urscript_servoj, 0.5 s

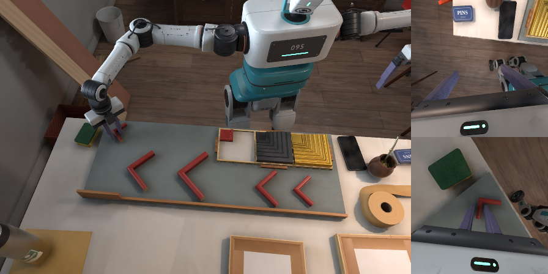R joints 82 108 -85 78 -87 88 -61, 223 -712 41, 0 -1 -100, -51 86 -1, 27. L joints 138 83 -102 124 116 -115 46, 291 365 212, 0 0 -100, 0 -100 0, 128. Torso joints 370. Base. Camera 871 -448 975, -52 8 -85, 16 99 -1
servoj([1.4256, 1.8882, -1.4752, 1.3619, -1.5270, 1.5343, -1.0631]) # right
rq_move(201) # right
servoj([2.4026, 1.4424, -1.7868, 2.1598, 2.0236, -2.0071, 0.8084]) # left
rq_move(0) # left
set_torso([0.370])
set_base([0.000, 0.000, 0.0000])

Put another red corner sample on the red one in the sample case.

servoj([1.4232, 1.8903, -1.4157, 1.3659, -1.5382, 1.5903, -1.0638]) # right
rq_move(237) # right
servoj([2.4027, 1.4439, -1.7867, 2.1600, 2.0231, -2.0075, 0.8073]) # left
